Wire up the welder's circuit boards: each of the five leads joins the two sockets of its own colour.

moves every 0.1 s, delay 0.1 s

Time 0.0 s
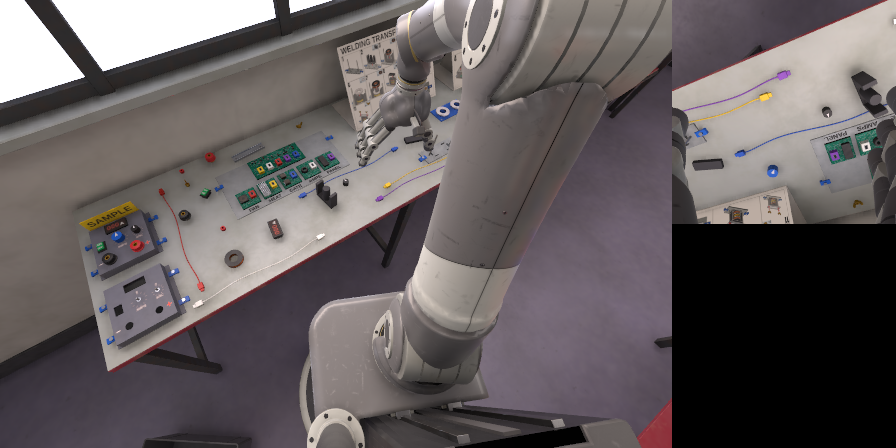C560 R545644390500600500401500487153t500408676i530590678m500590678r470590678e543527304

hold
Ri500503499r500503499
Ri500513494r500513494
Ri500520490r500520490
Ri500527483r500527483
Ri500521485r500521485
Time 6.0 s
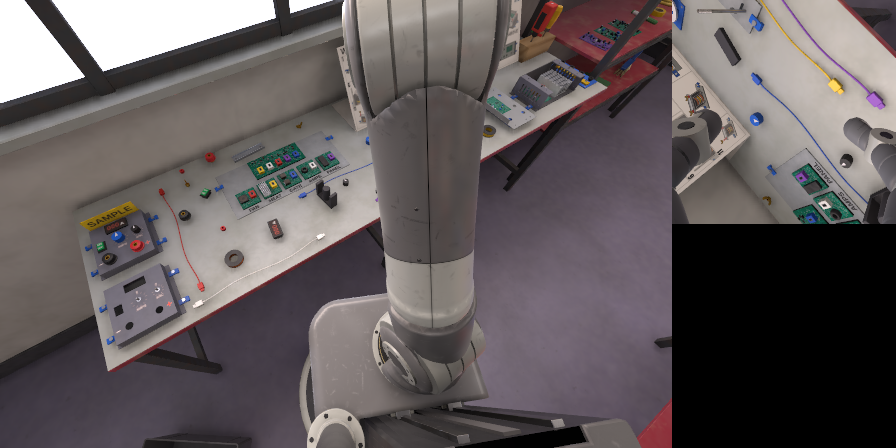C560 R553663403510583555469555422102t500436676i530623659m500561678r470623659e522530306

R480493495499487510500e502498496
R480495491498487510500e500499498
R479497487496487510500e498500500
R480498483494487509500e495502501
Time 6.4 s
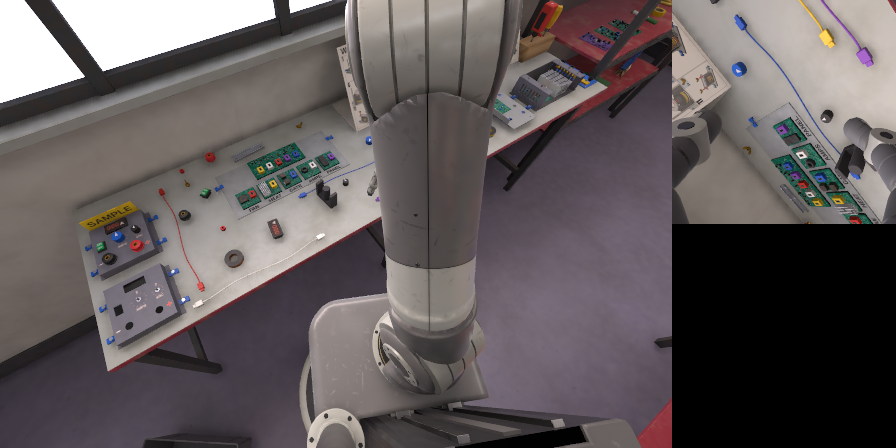C560 R543661400486584552478549415102t500436676i530623659m500561678r470623659e522529305

R481499479493487508500e493503502
R482499476491487507500e491503503
R485499472489487506500e489504503
R487500469488487504500e484507504
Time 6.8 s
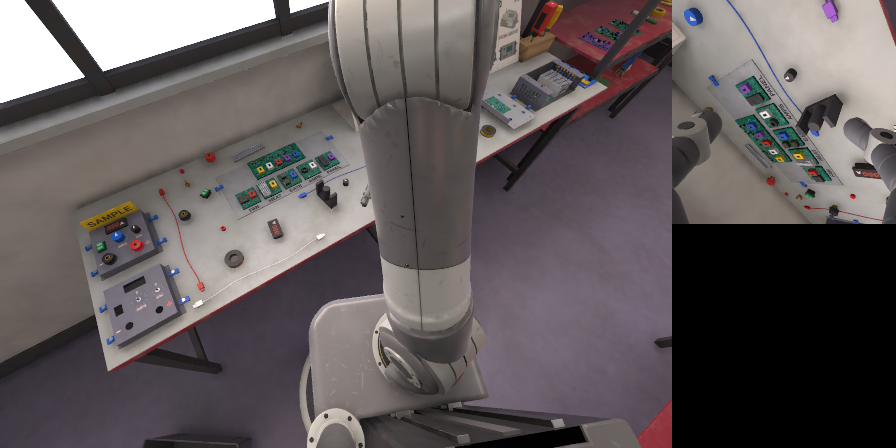C560 R534660389468587536491536407102t500436676i530623659m500561678r470623659e518531305

R489502471487488501500e475510507
R491505480488490496500e467515509
R493507491491492492500e462519507
R494507499494494490500e460521504
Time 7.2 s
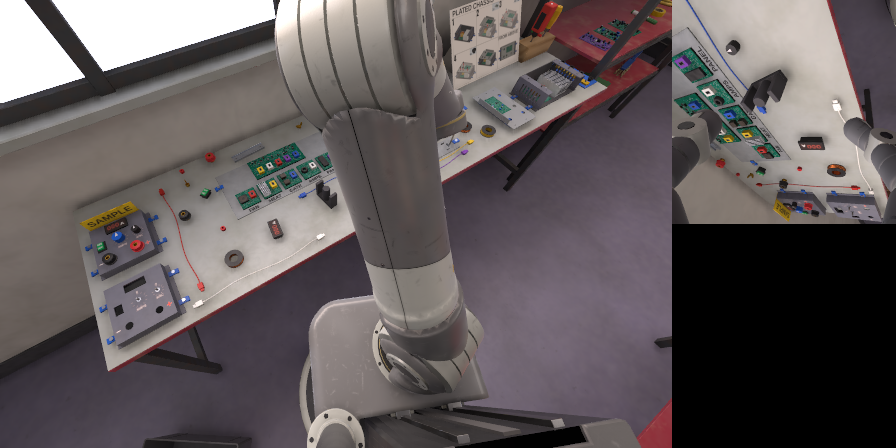C560 R530662377465593514508518402102t500436676i530623659m500561678r470623659e504536307

R495505502496495489500e461521501
R494503503497496489500e463521498
R494501504498496489500e464521495
R495500503498496489500e466522492
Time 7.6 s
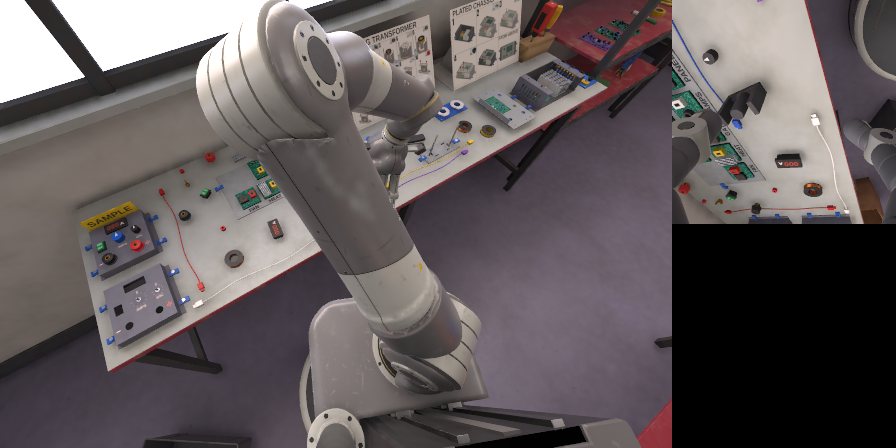C560 R528664378481598506517510402102t500436676i530623659m500561678r470623659e488546306

R495500502499496489500e468522490
R496499502499497488500e469522489
R497498502499497488500e472522488
R497498501500498489500e474522487
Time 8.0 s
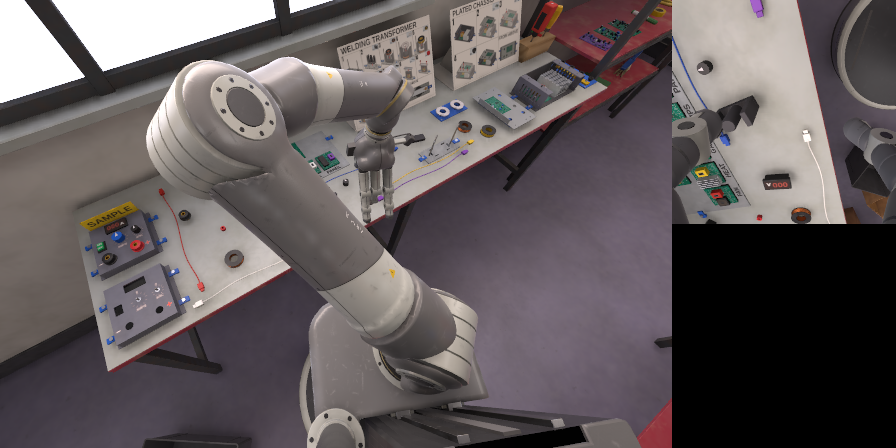C560 R526663379498600504524504403102t500436676i530623659m500561678r470623659e474556301

R498497501501498490500
R497495501501498490500e478520486
R496494501501498490500e478523486
R496494502501498490500e481521486
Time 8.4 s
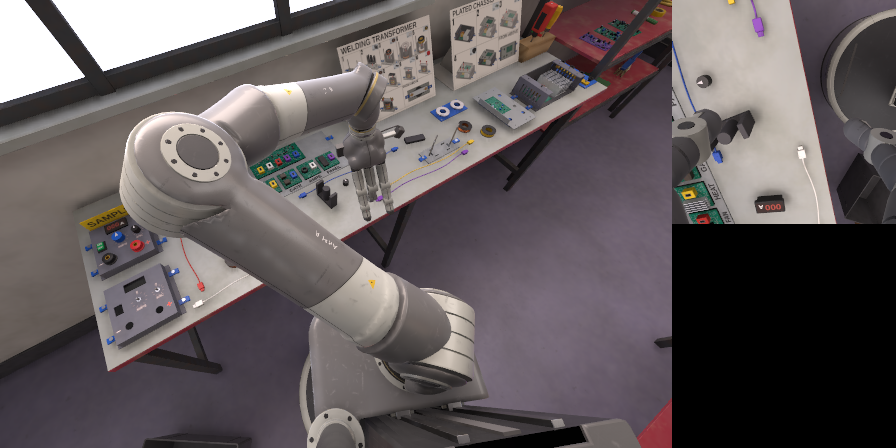C560 R525661379514599505528501404102t500436676i530623659m500561678r470623659e464565295

R496494502501499491500e484519487
R496493502502499492500e486517487
R495493501502498493500e487516486
R495494501502498493500e489515487
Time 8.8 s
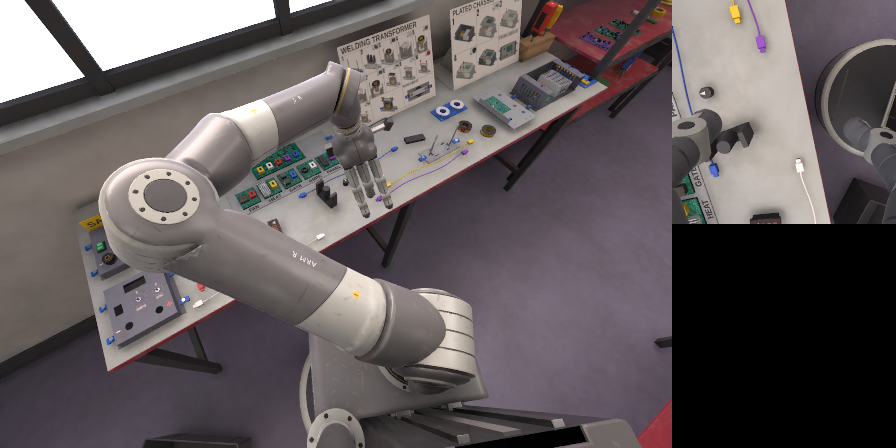C560 R523658380527596508530500405102t500436676i530623659m500561678r470623659e458572289

R496494501502499494500e490514489
R496494501502499495500
R496495501502499495500
R496495501501499496500
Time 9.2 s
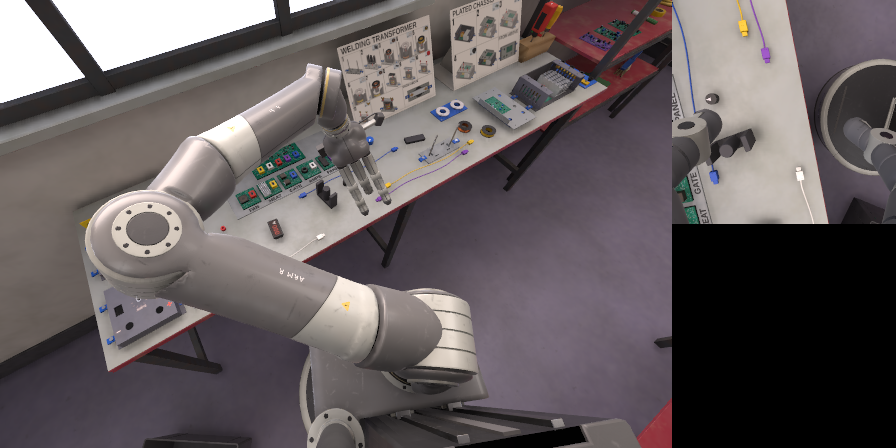C560 R521656381535593511532500405102t500436676i530623659m500561678r470623659e454578284

R497496501501499497500
R498497501501499497500
R498497500501500498500e496508496
R499498500501500499500
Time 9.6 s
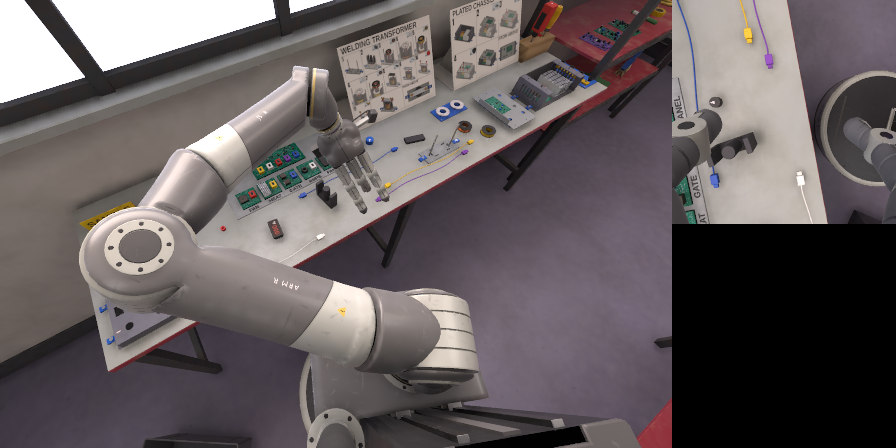C560 R520654381539591513533500406102t500436676i530623659m500561678r470623659e453581282

hold
R500500500
hold
hold
hold
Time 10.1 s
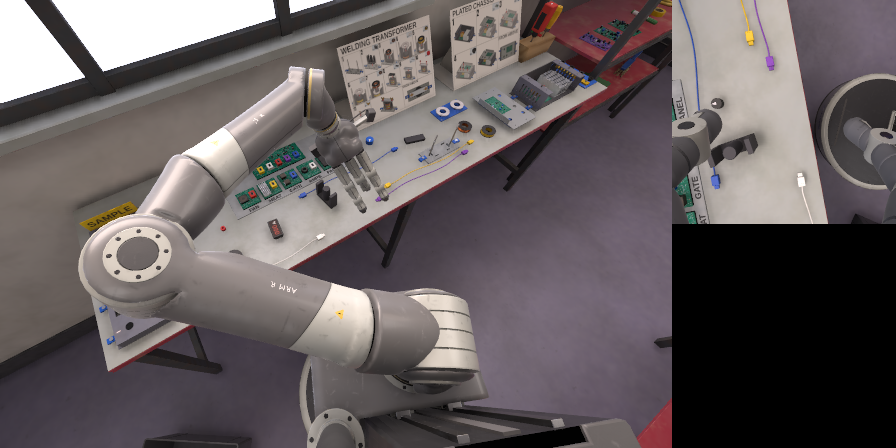C560 R520654381540591514533500406102t500436676i530623659m500561678r470623659e452581281

B502500496
B507500485
B515500470
R502501502 B522499455
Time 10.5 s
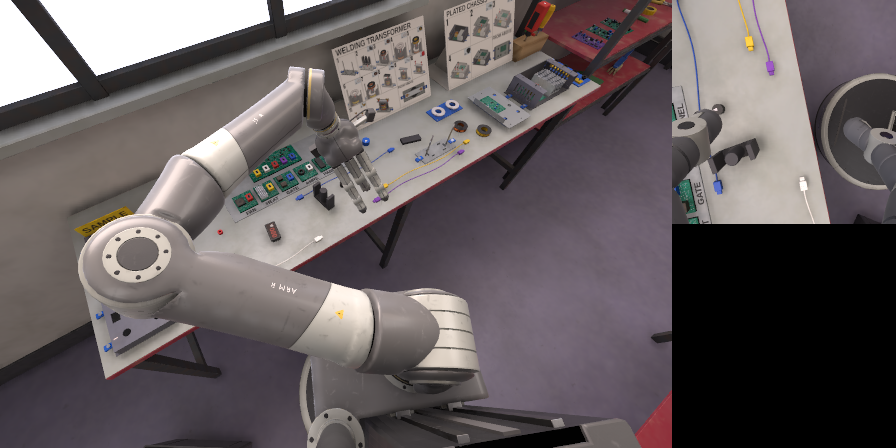C560 R520653381540591514533500406102t500436676i530623659m500561678r470623659e452581282

B527499443
B531498436
R501500500 B533498432
B533498433
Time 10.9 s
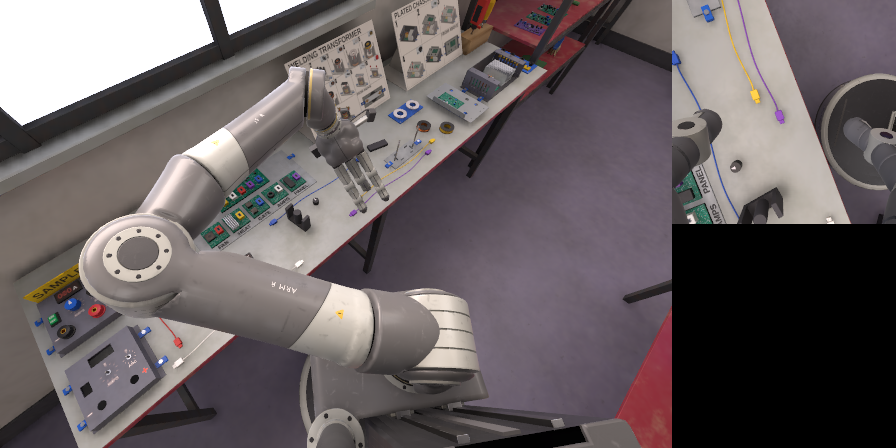C560 R520654381540591514533500406102t500436676i530623659m500561678r470623659e453581282

B531498438
B527498445
B521499457
B515499471
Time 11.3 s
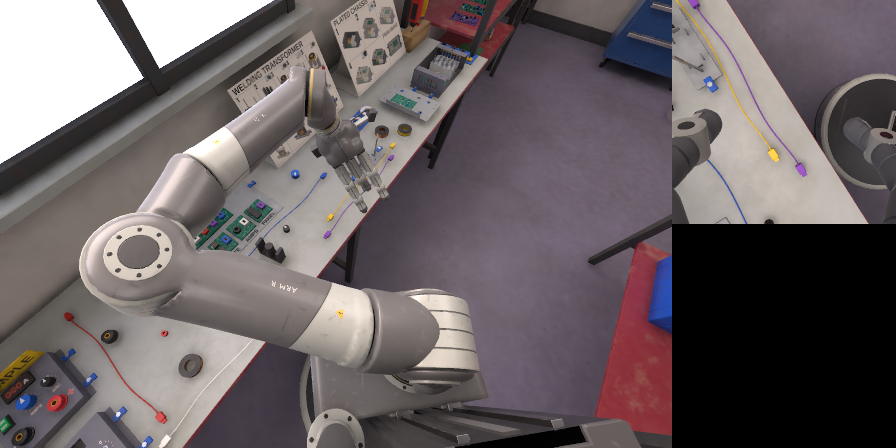C560 R520654381540591514533500406102t500436676i530623659m500561678r470623659e452581281

R499499498 B507500486
R498499499 B502500501
B500500514
B500500527
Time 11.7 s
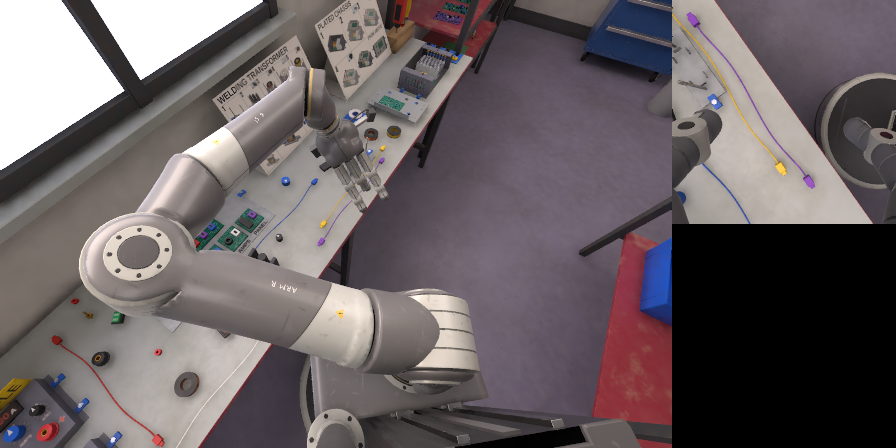C560 R520653381540591514533500406102t500436676i530623659m500561678r470623659e452581282

B500500539
R499500499 B501500549
B501500558
B501500565
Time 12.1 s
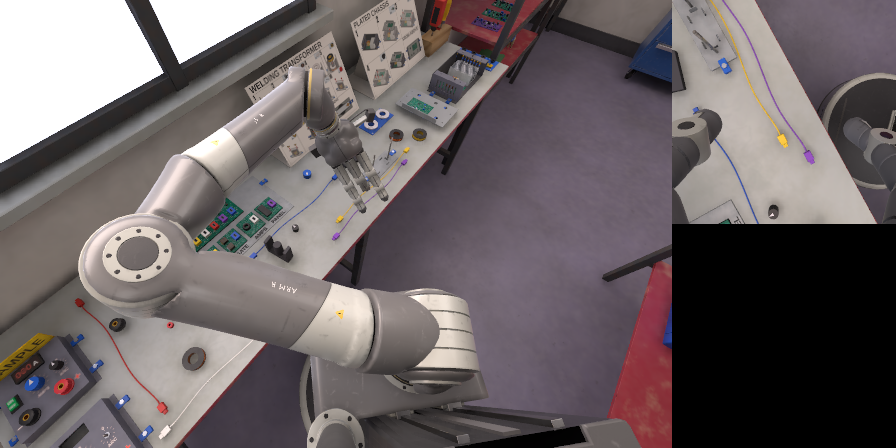C560 R520654381540591514533500406102t500436676i530623659m500561678r470623659e452581281

B501500571
B501500574
R499500500 B501500575
B501500573
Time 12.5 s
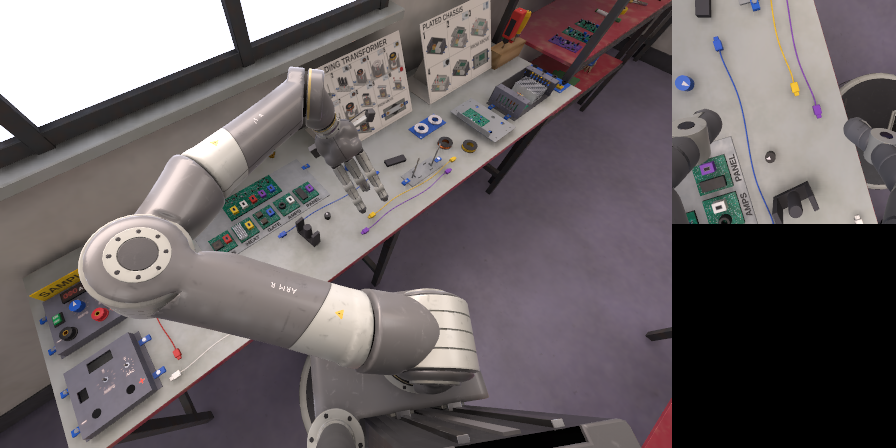C560 R520654381540591514533500406102t500436676i530623659m500561678r470623659e452581281

B501500570
B501500564
R501500500 B500500556
B500500547
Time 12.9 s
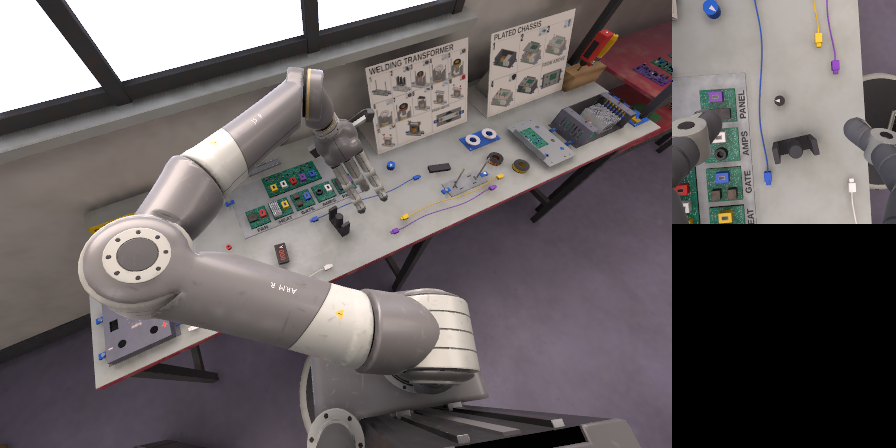C560 R519654381540591514533500406102t500436676i530623659m500561678r470623659e452581281

B501500537
R501500500 B501500525
R502500501 B500500512
hold
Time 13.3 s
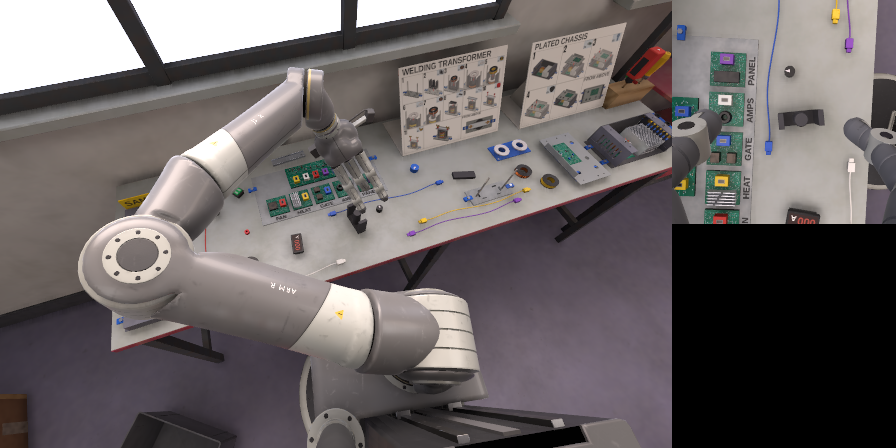C560 R520654381540591514533500406102t500436676i530623659m500561678r470623659e452581281

hold
hold
hold
R501501499500500501500
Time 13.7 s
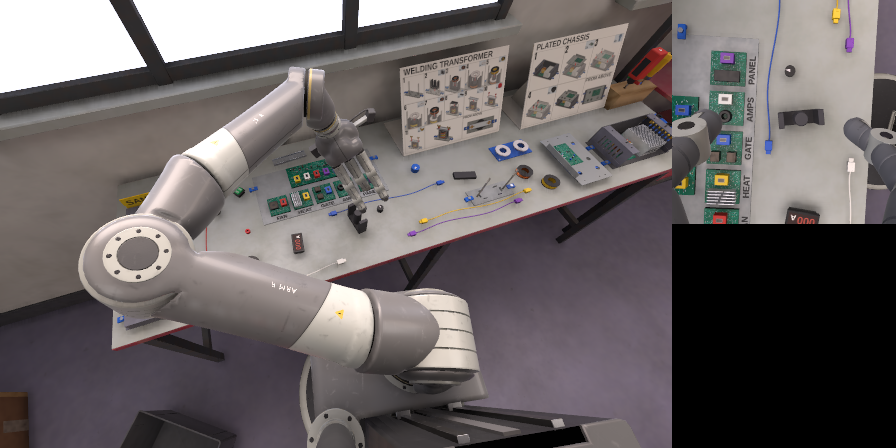C560 R520654381540591514533500406102t500436676i530623659m500561678r470623659e452581281

R502509496498499505500
R504519492496498509500
R507523491494498512500
R506523491494498515500
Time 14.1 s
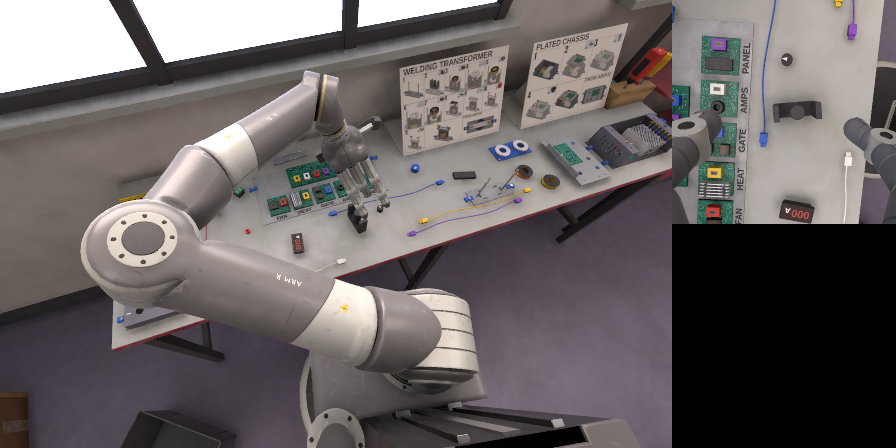C560 R521661378528595510535499406102t500436676i530623659m500561678r470623659e456575286

R505522492494498517500
R505520493493497517500
R505519495493497516500
R504519496493497516500
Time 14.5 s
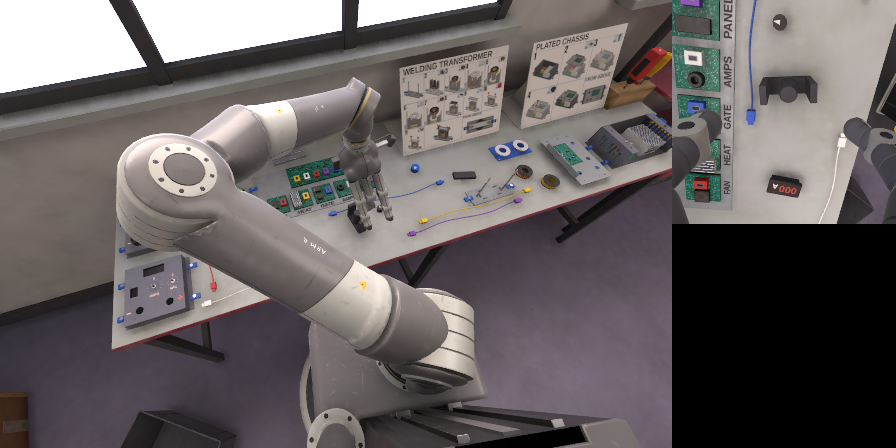C560 R523670375504600500539499408102t500436676i530623659m500561678r470623659e467564300

R503519496493497517500
R504518497493498517500e531494542
R504520497493498516500
R503521497494497515500
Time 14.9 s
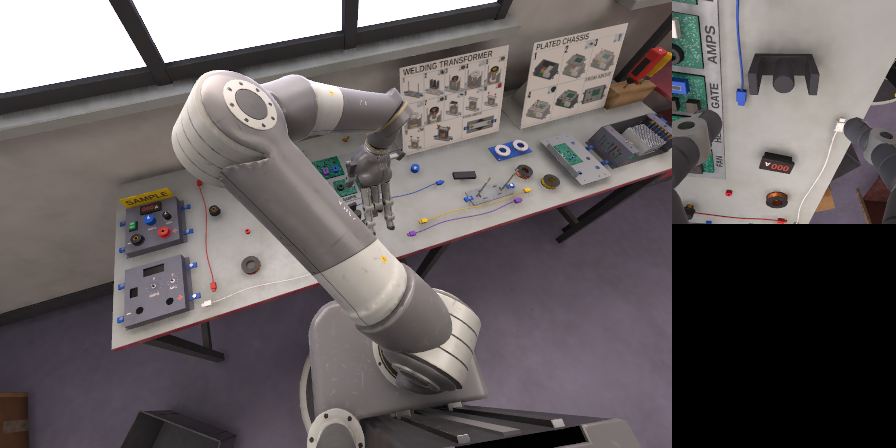C560 R524679373479597489543499410102t500436676i530623659m500561678r470623659e480561319

R502518499496498511500
R502515499
R500509499500500501500
hold
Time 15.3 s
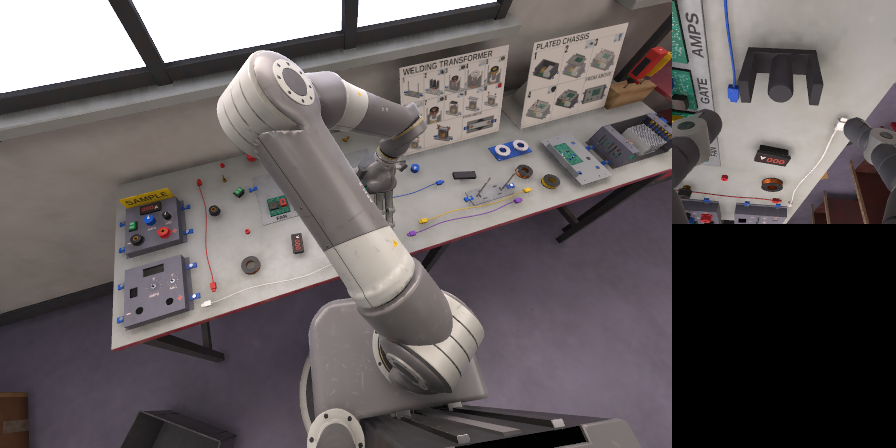C560 R524686372470594485545500411102t500436676i530623659m500561678r470623659e486564328

hold
R501499500
hold
hold
R501510501t500501500i500502498m500499500r500502498
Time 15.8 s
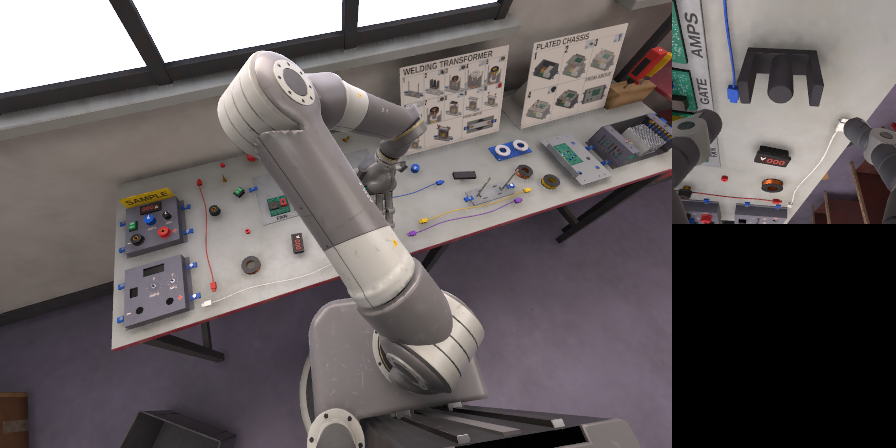C560 R524686372470594485545500411102t500436676i530623659m500561678r470623659e486564328

R501521502t500512501i500500499m500482500r500500499
R501526503500499501500t500504500i500502498m500497500r500502498
R501525502t500512500i500502498m500484499r500502498e498519514
R500520500t500499500m500505500
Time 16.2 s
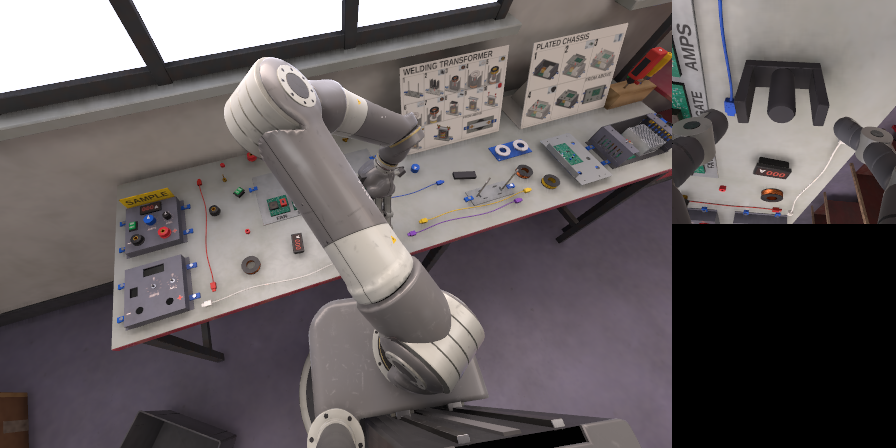C560 R524695373469594484546500411088t500442676i530620661m500553678r470620661e486571333

R499514500i500505496r500505496
R500507500
hold
hold
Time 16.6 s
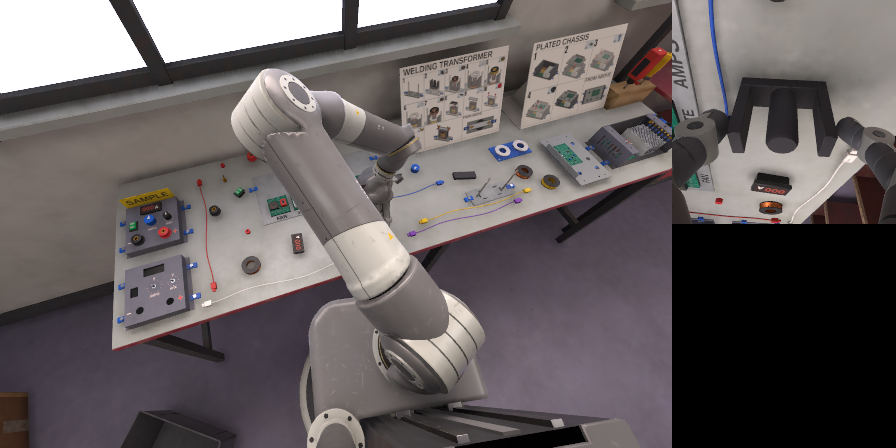C560 R524700373469594485546500411091t500442676i530624658m500556678r470624658e486574335

hold
Rt500508500m500492500
Rt500511497m500488497
Rt500511496m500488495
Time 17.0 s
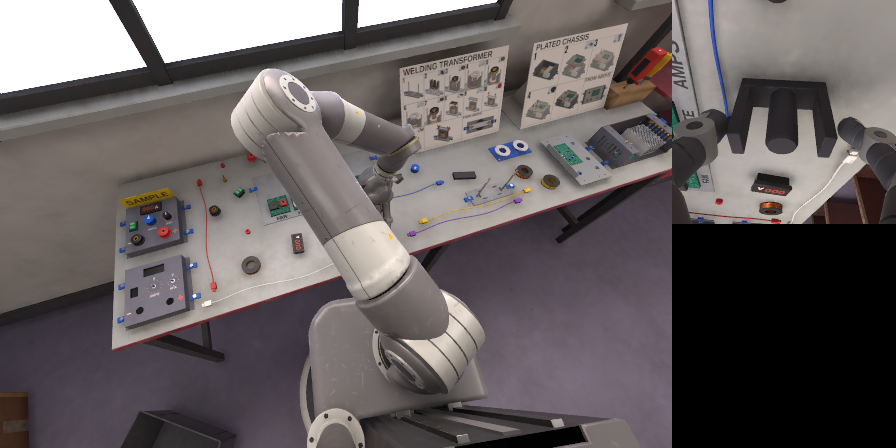C560 R524700373469594485546501411085t500445676i530625657m500552678r470625657e485574335

Rt500506495m500495497
Rt500503501i500499501m500491500r500499501
Rt500510502i500495504m500479499r500495504
Rt500518500i500493506m500468495r500493506
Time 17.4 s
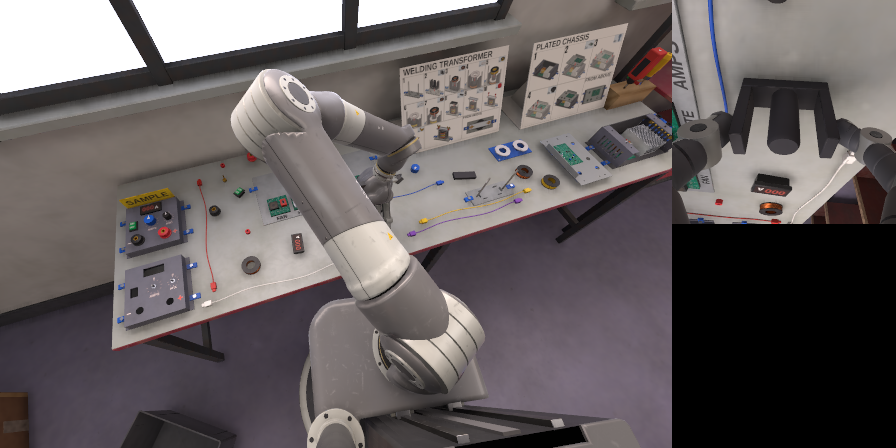C560 R524700373469594485546500411076t500449674i530625657m500548676r470625657e485574335

Rt500520498i500493506m500467493r500493506
Rt500522497i500492506m500467488r500492506
Ri500492506r500492506
Ri500492506m500468489r500492506
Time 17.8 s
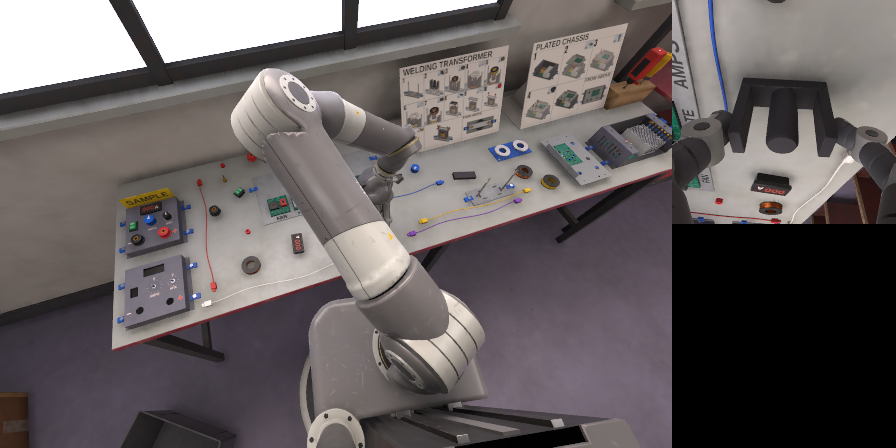C560 R524700373469594485546501411074t500449675i530615665m500546676r470615665e485574335

Ri500492505r500492505
Ri500492505r500492505
hold
Ri500494503r500494503
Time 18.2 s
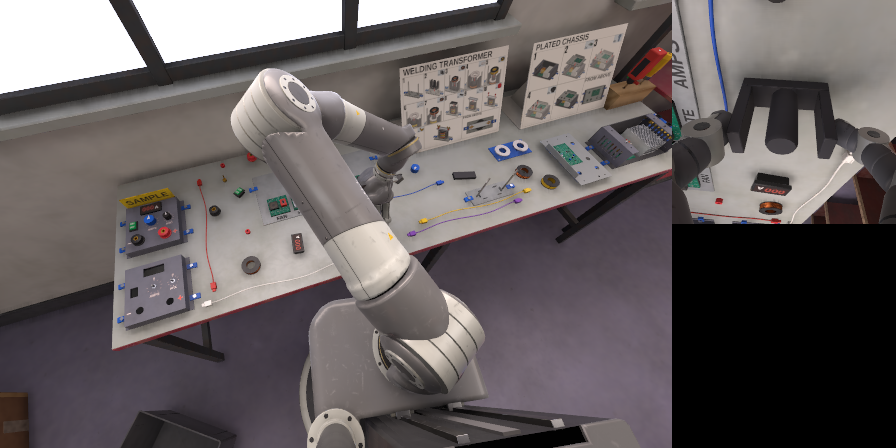C560 R524700373469594485546501411074t500449675i530605671m500546675r470605671e485574335

hold
Ri500495502r500495502
R500495500i500495502r500495502
R499487500i500495502r500495502
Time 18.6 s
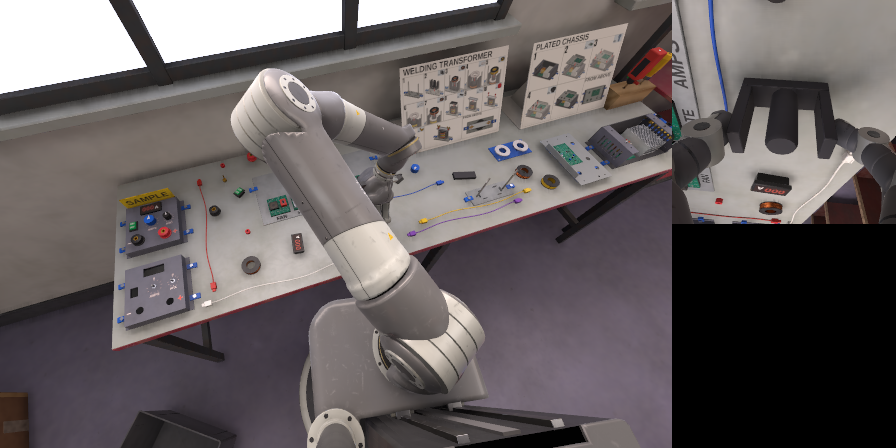C560 R524700373469594485546501411074t500449675i530599674m500546675r470599674e486573335

R495476498
R489465496
R478465492
R465472487499499500500e486479464
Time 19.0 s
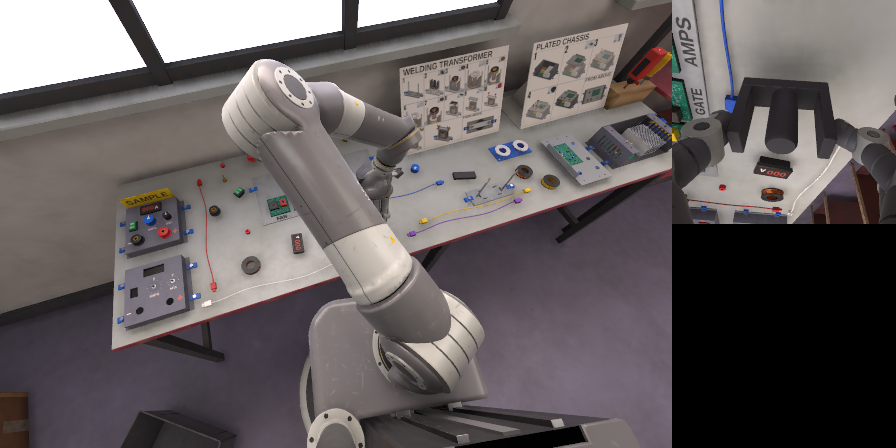C560 R521688372469594485546501411074t500449675i530595676m500546674r470595676e484563325

R456481484
R453488484m500470492
R453493483500500500500
R452496483e486492466
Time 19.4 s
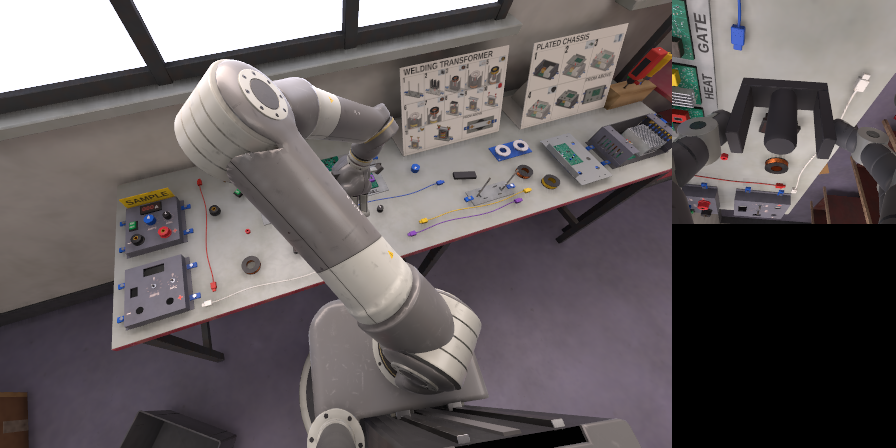C560 R501681365470594484546500411074t500449676i530595676m500545674r470595676e477556308

R451498483e487495468
R452500483
R452502483
R453505483
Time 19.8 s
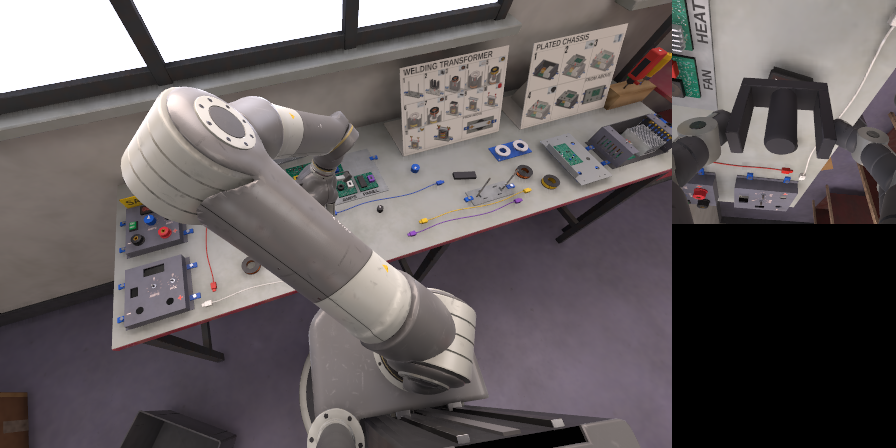C560 R479681357470594484546500411074t500449676i530595676m500545674r470595676e472554294

R456512484e488507482
R463520487e485514489
R474526491e486517498
R486528495e487519505
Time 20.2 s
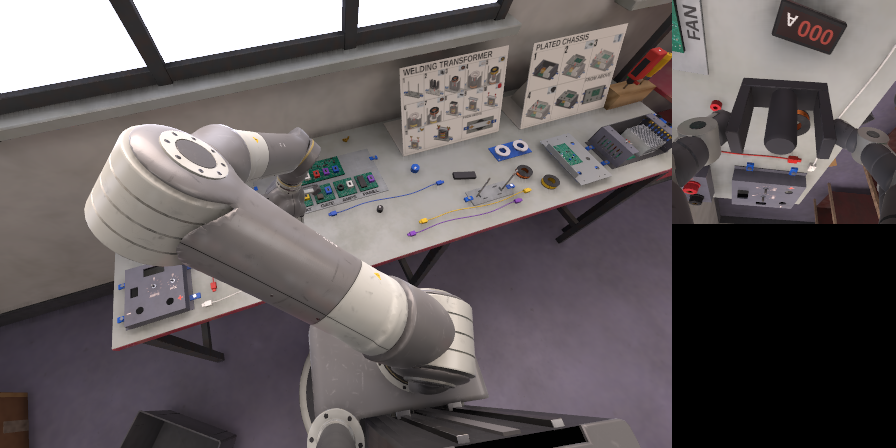C560 R461689351470594484546500411074t500449676i530595676m500545674r470595676e466560289

R496526498e491517509
R500519500e494513509
R501511501
hold
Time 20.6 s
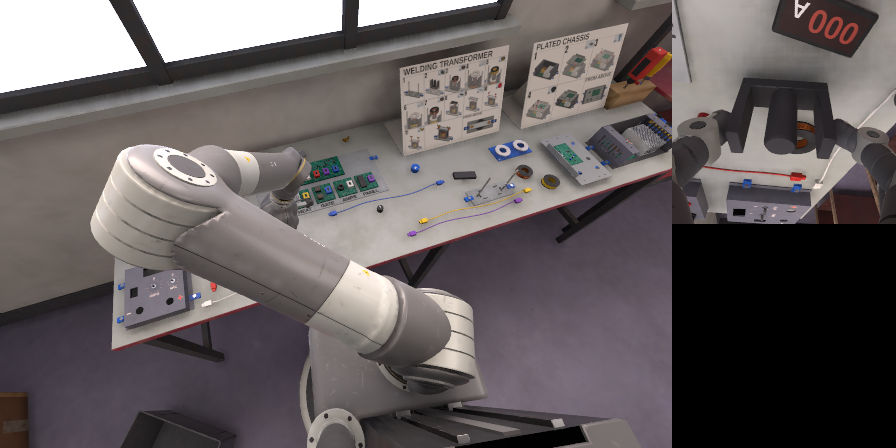C560 R458699350470594484546500411074t500449676i530595676m500545674r470595676e463566292

hold
hold
R500500500t500517498m500477496
Rt500506499m500492499
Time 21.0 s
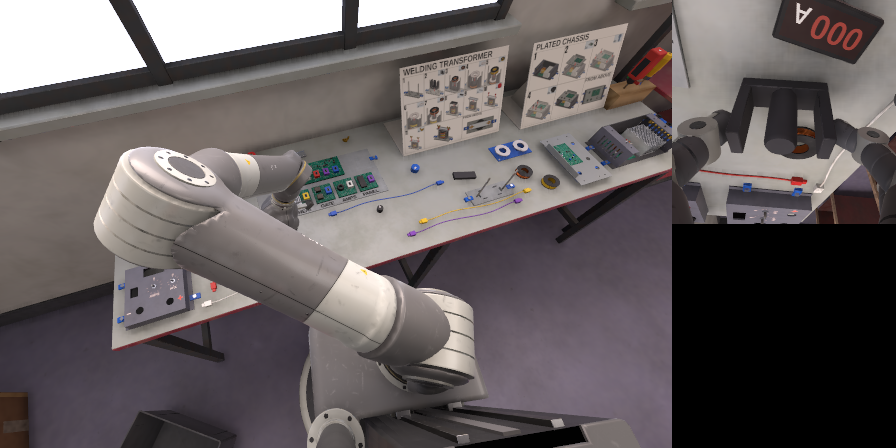C560 R458700350470594484546500411074t500449676i530595676m500546674r470595676e463566292

Rt500499500m500500501
R500500500t500498500m500501503
Rt500496501m500502503
Rm500501502
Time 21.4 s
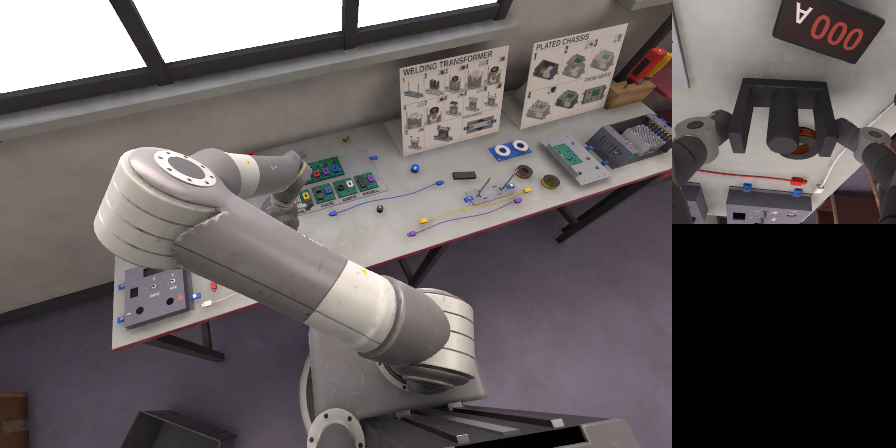C560 R458700350469594484546500411080t500447676i530595676m500549677r470595676e462566292

Rm500501501
Rt500501500
Ri500505497m500502500r500505497
Rt500498500i500516492m500509500r500516492
Rt500496500i500517490r500517490
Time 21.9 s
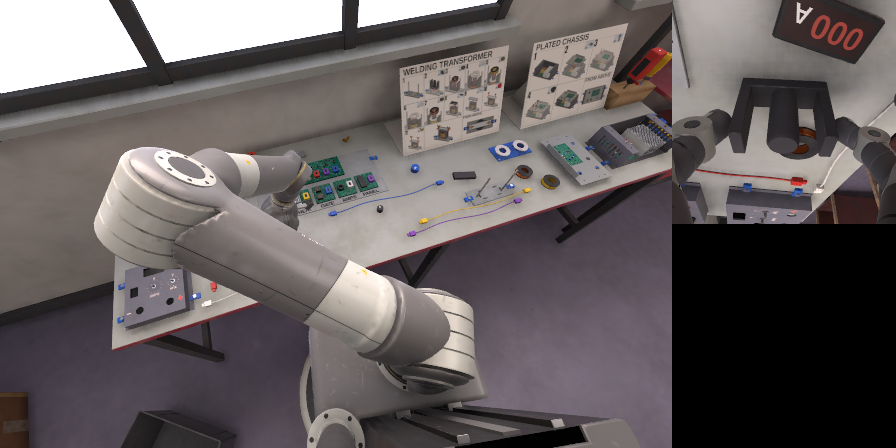C560 R458700350470594484546500411083t500445676i530598674m500551678r470598674e463566292

Ri500516490m500506500r500516490
R501499500i500515489r500515489
R501496500t500498500
R500491500t500499499i500507494r500507494
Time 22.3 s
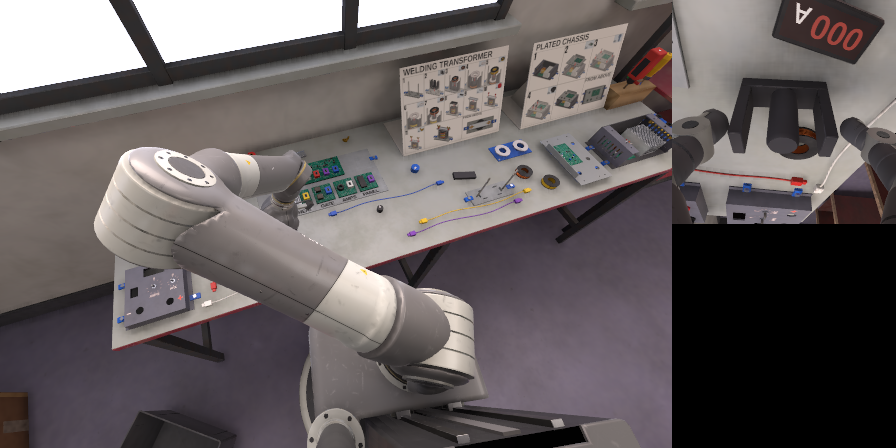C560 R459700350470594484546500411095t500441677i530620661m500558678r470620661e463565292

R500485500
R500479500
R500474500t500499500
R500473500
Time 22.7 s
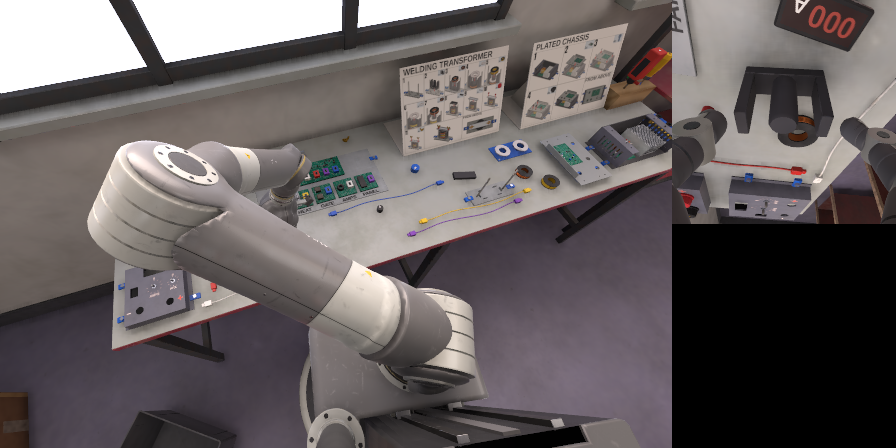C560 R458692350469594485546500411095t500440676i530624657m500558678r470624657e467559289

R500483499
hold
hold
hold
